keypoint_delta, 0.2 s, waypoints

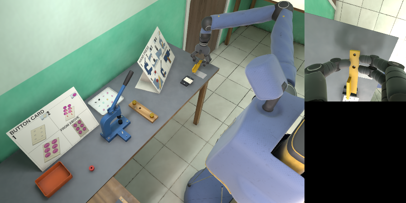R 338 1191 1329, 0 100 0, 86 0 -52, 19, tips 0 -23 159, 15 18 159, -15 18 160. Camera 1238, -2 78 63, 100 3 0

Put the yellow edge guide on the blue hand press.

R496488491512501493486501506t500511494i500492497m500492495
